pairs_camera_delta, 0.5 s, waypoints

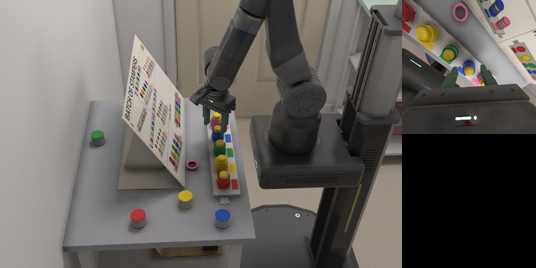R 44 -28 1448, 0 75 66, -78 -42 47, 54. Base. Camera 1013, 0 -75 -66

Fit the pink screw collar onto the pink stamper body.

position x=-36 y=+18 z=-31 rotation rx=+0.3 ry=-40.4 rz=-35.4 | base forward=+0 left=+0 turn_left=+0.0
